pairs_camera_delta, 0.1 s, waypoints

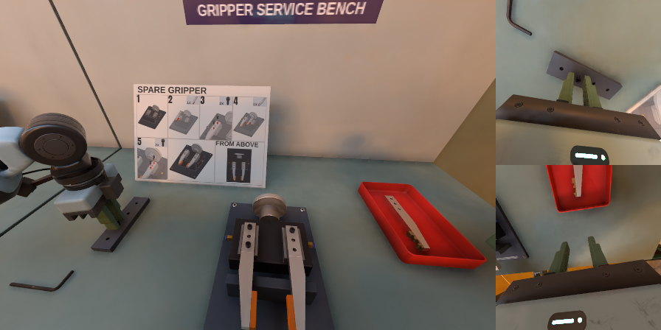R 358 103 229, 1 82 57, 100 -1 0, 36. L -307 127 403, 1 82 58, -16 -57 81, 18. Base. Head 0 35. Camera 370, 0 -82 -57

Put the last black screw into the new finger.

R: position x=+0 y=+0 z=+0 rotation rx=+0.0 ry=-0.2 rz=+0.0 | L: position x=+0 y=+1 z=+1 rotation rx=+0.2 ry=+0.5 rz=+0.3 | base forward=+0 left=-1 turn_left=+0.0 | head pan=-0.6 tilt=+0.1
